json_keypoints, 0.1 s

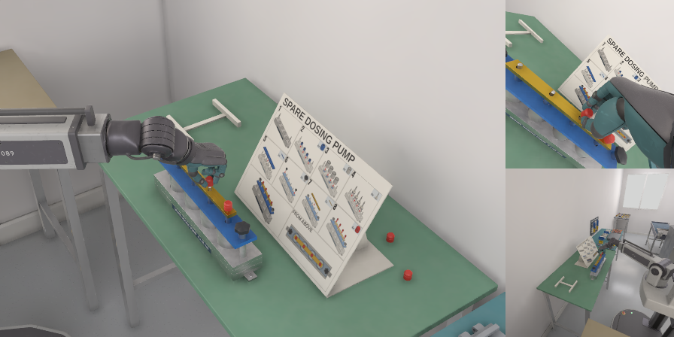R 607 -231 174, 8 2 -100, 98 16 9, 9, tips 14 35 121, 24 59 122, 6 59 123, -8 28 65, -17 31 57. Base. Camera 87 -1389 1220, 38 68 -63, 87 -49 -1
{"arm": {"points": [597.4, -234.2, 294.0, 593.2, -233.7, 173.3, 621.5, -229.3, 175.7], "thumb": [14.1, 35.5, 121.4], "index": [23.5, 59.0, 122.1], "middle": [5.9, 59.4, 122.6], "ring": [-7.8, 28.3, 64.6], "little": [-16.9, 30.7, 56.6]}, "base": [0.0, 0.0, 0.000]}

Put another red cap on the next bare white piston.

{"arm": {"points": [597.4, -234.6, 288.3, 597.5, -233.5, 167.9, 617.2, -230.4, 169.6], "thumb": [17.0, 60.9, 109.4], "index": [21.4, 47.4, 118.2], "middle": [5.2, 44.5, 115.5], "ring": [-8.0, 28.3, 63.8], "little": [-16.0, 30.7, 58.0]}, "base": [-0.2, -0.1, 0.000]}
